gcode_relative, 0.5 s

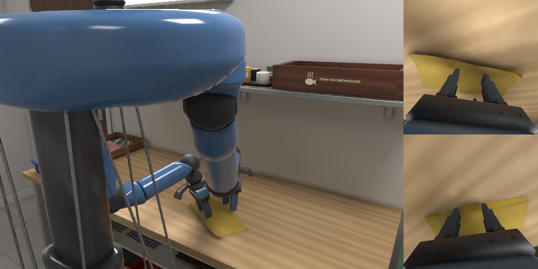R 580 -8 37, -1 1 -100, -54 -84 0, 50. L 485 53 38, 23 -14 -96, 55 83 0, 51. Base. Camera -496 -552 724, 81 51 -30, 53 -85 -2

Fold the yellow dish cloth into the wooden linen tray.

T1 G91 G1 X-0.3 Y0.8 Z-18.5
T2 G91 G1 X0.3 Y-0.5 Z-15.9 A0.0 B0.2 C0.0 S50.9
